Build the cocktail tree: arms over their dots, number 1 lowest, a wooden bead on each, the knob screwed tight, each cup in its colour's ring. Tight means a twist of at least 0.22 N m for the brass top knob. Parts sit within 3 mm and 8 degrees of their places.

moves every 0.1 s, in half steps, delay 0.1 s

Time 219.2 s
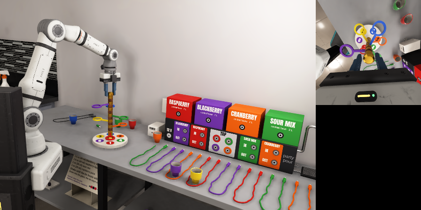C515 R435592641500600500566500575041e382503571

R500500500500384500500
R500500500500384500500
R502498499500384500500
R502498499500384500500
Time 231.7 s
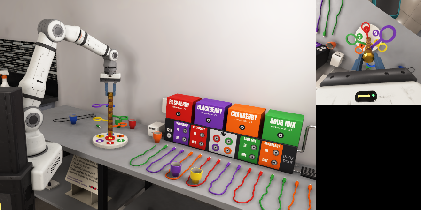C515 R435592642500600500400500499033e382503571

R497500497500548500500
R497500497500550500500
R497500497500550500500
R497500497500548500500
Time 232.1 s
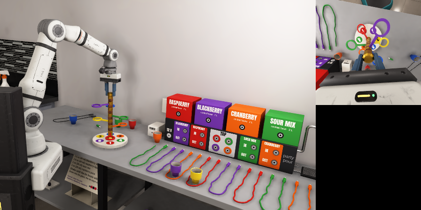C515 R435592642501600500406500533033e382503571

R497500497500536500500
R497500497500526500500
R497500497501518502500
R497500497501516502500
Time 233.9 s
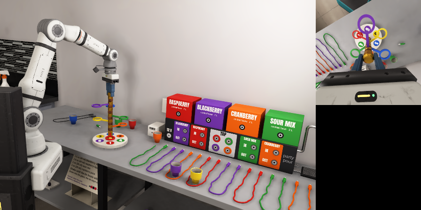C515 R435592641501600500437500578033e382503570

R500500500500510500500
hold
hold
R500500500500514500500
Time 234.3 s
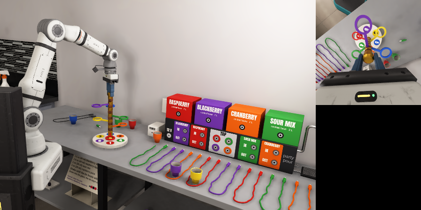C515 R435592641501600500444500583033e382503570

R500500500500524500500
R500500500500530500500
R500500500500532500500
R499500498500532500500
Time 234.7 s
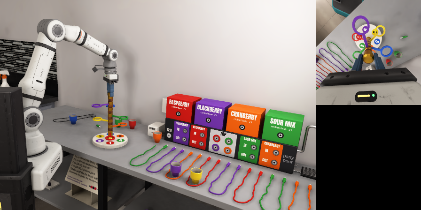C515 R435592641501600500454500589033e382503571

R499500498500532500500
R499500498500530500500
R502500499500528500500
R502500499500520500500
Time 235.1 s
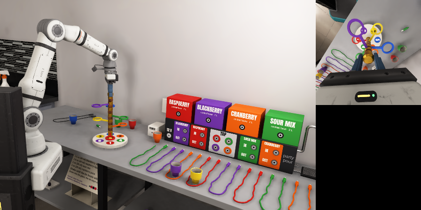C515 R435592641501600500473500596033e382503570

hold
hold
R501500497500502500521
hold
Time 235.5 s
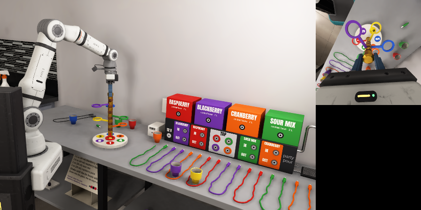C515 R435592641501600500480500598033e382503571

hold
hold
hold
hold
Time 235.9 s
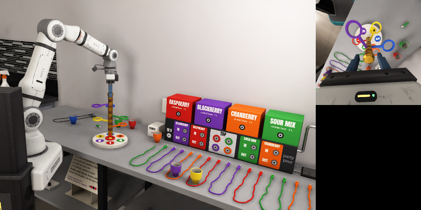C515 R435592641501600500481500598054e382503570

R500486500
R501472502
R504454505
R508450512500496500526
R521464531500490500500
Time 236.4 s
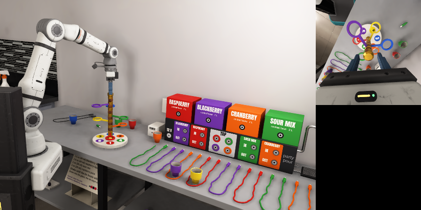C515 R436587641501600500481500598054e381503570

R537488551499486498500
R553522573501480497500
R560548587501478496500
R559570596503480490500
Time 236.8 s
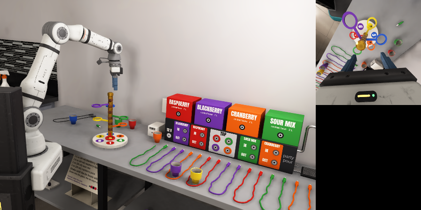C515 R442584651502600500472500596078e386507577

R551582599504484488500
R542590598507488485500
R538594597509492482500
R533596596510496480500
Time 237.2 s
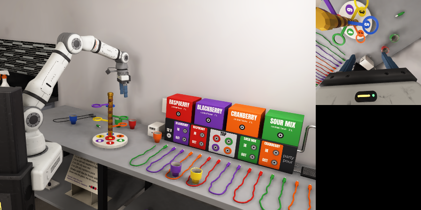C515 R453599670509600503461501592080e396519594

R529598596510496480500
R526600593510498480500
R526602588511498482500
R525598578509498484500
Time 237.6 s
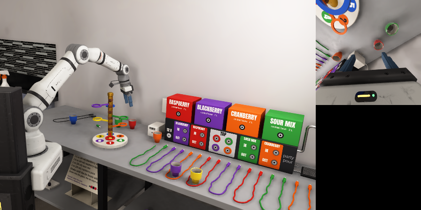C515 R459619689522597509458501591080e400533608

R522588564508498487500
R515570543505500490500
R510550528504500492500
R505532515
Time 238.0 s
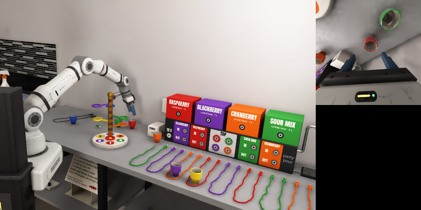C515 R463637702530594513458501591080e403548618

R505522507
R503514501
hold
R500502500
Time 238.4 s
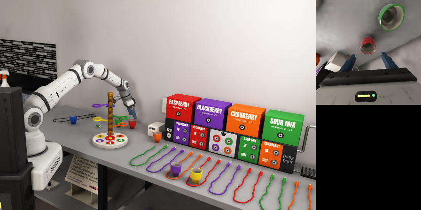C515 R464642704532594514457501590080e404552620

hold
hold
hold
hold
R497508499
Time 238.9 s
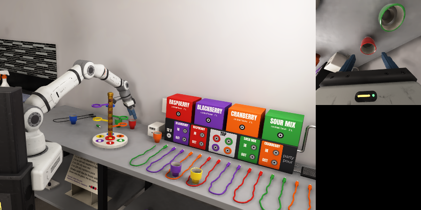C515 R464643704532594514457501590080e404552620

R498518501503502501486
R496532501
R498540501
R498540501
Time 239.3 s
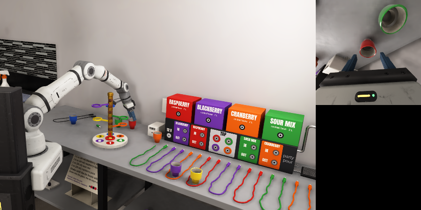C515 R463647704531594515458500591066e404553621

R500532500
R500524500
R500518500
R500510500
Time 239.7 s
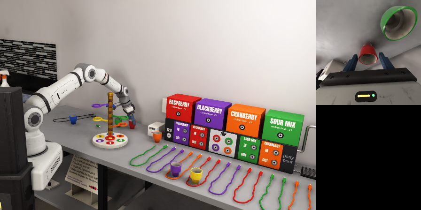C515 R463654704531594515458500591066e405557622

R500506500
hold
hold
R500500500500500500481
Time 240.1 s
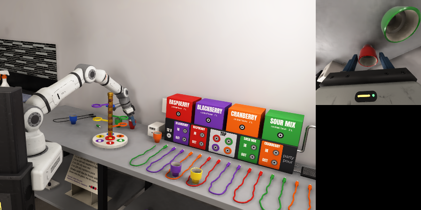C515 R463655704531594515458500591066e405558623

hold
hold
hold
hold
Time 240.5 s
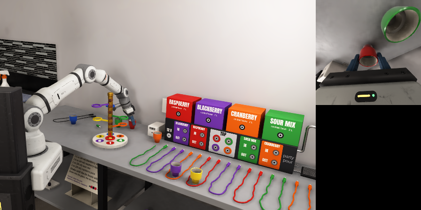C515 R463655705531594515458500591053e405558623

hold
hold
R499498498500500500490
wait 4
R500500500
hold
hold
hold
R500486500
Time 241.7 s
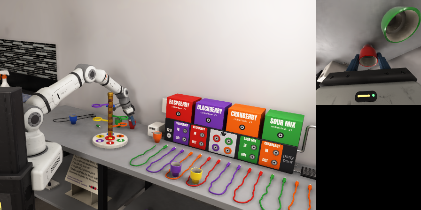C515 R463655704531594515458500591052e405558622

R501470496
R499442484
R496422465500498500500
R493402443500496500500
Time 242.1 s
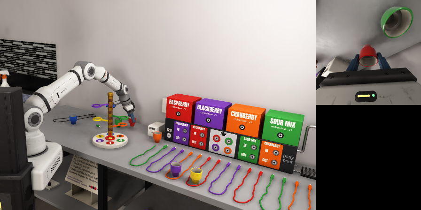C515 R463648703531594515458500591052e404554621

R491392425498494501500
R489388413498494501500
R489392407498494501500
R489396402500494500500
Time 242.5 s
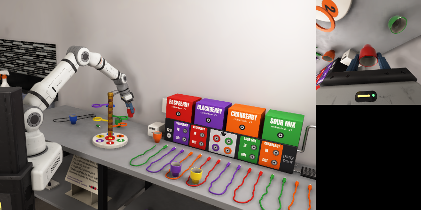C515 R461626688531594516454500589052e400533608

R489398400500494500500
R488400398498494501500
R487402396498494501500
R487404396498492501500
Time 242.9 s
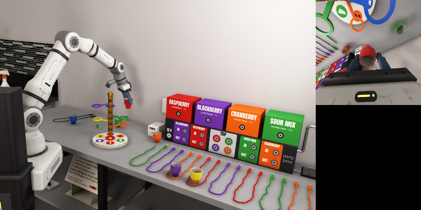C515 R459606668530594517450500587052e393515590

R487404396498492501500
R487404395498492501500
R487406395500494500500
R486408393500492500500
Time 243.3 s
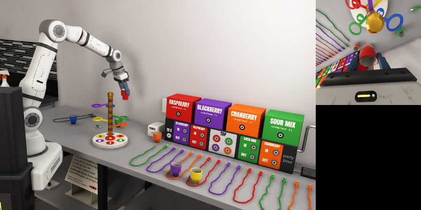C515 R457587647529594519446500584052e384503570

R485410391498490501500
R484414387498486501500
R484420385498480501500
R480434386498474501500
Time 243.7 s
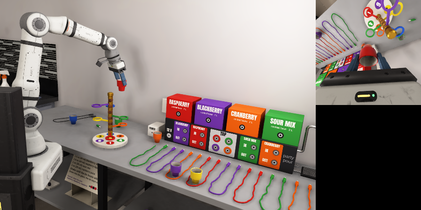C515 R454569625528594521439500579052e371497552

R477454391498468501500
R476490413500462500500
R477524438500456500500
R478570472498450501500
